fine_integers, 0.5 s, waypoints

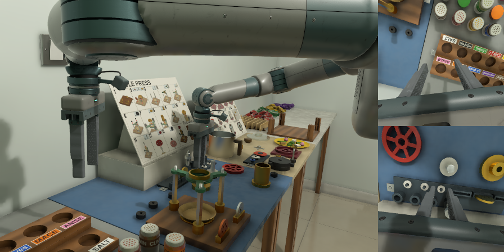R 628 -252 39, 0 0 -100, 4 100 0, 30. L 656 311 191, 0 0 -100, -40 92 0, 70. Base. Camera 151 808 449, 44 -87 -22, -89 -46 5
62766,-25160,3931,656,31405,-5,3029,65600,31069,19130,-6344,30765,-7,7019,0,0,0

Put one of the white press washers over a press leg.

62795,-25095,2053,650,31402,24,3029,65602,31061,19125,-6344,30768,-7,7019,-8,5,1
